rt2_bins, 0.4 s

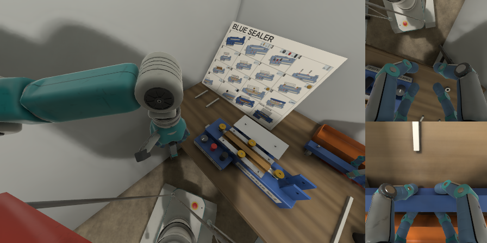R 413 -487 34, 0 -1 -100, 97 26 0, 39, tips 0 -26 122, 26 0 122, 0 26 123, -26 0 122. L 279 111 122, 0 1 -100, -59 81 0, 36, tips 0 25 123, 25 0 123, 0 -25 123, -25 0 123. Base. Head 20 55. Camera 144 24 455, 54 20 -82, 34 -94 0

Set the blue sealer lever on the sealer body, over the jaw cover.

0 137 141 170 128 128 128 206 128 128 128 128 128 128 128 128 128 128 128 128 128 128 128 128 128 128 181 128 128 128 128 128 128 128 128 128 128 128 128 128 128 128 128 128
